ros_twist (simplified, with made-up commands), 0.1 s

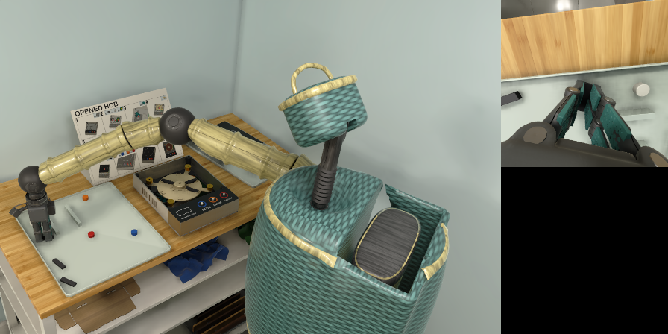R 916 142 26, 0 0 -100, 74 -68 0, 13. Base. Camera -215 926 1233, 37 -74 -57, -86 -50 10

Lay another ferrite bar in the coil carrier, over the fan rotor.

twist: {linear: {x: -0.012, y: -0.018, z: 0.087}, angular: {x: 0.00, y: 0.00, z: 0.00}}
gripper: {position: 0.009}
cmd_vel: {linear: {x: 0.000, y: 0.000}, angular: {z: 0.00}}
